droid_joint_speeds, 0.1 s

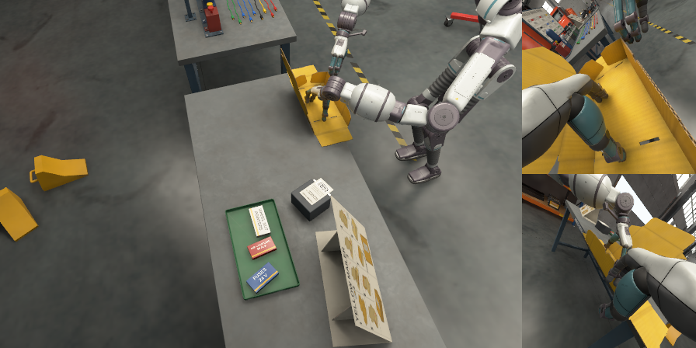R joints 67 64 -68 119 59 -26 4, 611 -146 847, 20 24 -95, 59 75 31, 55, tips 21 20 153, 30 95 155, 6 96 154. L joints 72 30 -52 84 74 -65 -46, 780 58 820, 13 0 -99, -18 98 -2, 119, tips 22 12 151, 30 -129 153, 6 -130 155. Torso joints 470. Base. Camera 1248 1320 2149, -7 -58 -81, -97 22 -8

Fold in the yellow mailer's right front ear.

[0.05, -0.03, 0.00, -0.05, 0.10, -0.02, -0.07, 0.53, 0.000, 0.000, 0.000, 0.000, 0.000, 0.000, 0.000, 0.000, 0.000, 0.00, 0.00, 0.00, 0.00, 0.00, 0.00, 0.00, 0.10, 0.000, 0.000, 0.000, 0.000, 0.000, 0.000, 0.000, 0.000, 0.000, 0.000, 0.000, 0.000, 0.00]
